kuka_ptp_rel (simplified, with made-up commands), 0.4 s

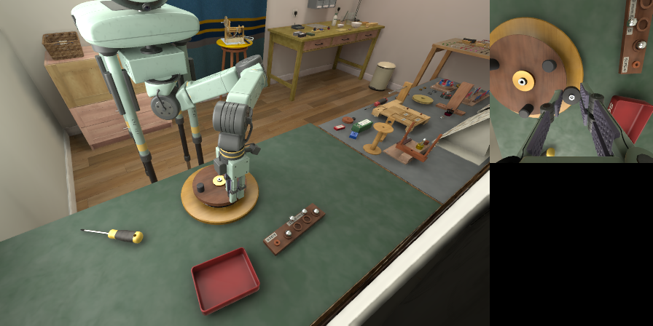R joints -54 112 83 101 66 92 -138, 710 4 119, -1 0 -100, 100 0 -1, 30. Torso joints 600. Base. Camera 1083 -218 619, -61 43 -67, 56 83 2

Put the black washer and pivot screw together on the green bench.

PTP_REL {A1 9.79, A2 -3.13, A3 3.88, A4 -15.06, A5 3.91, A6 1.94, A7 11.97}
GRIP(0.0)
SET_torso({t1 -1.0})
